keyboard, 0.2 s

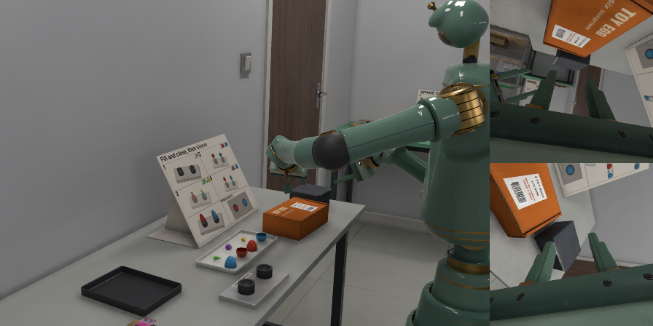R 313 474 1770, -74 49 47, -40 -87 28, 49. L 172 471 1660, 28 61 74, -94 0 35, 43. Base. Camera 650, 1 24 97, 100 -2 0

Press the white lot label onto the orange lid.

R> d2 r2 z40 L> r1 s2 z40
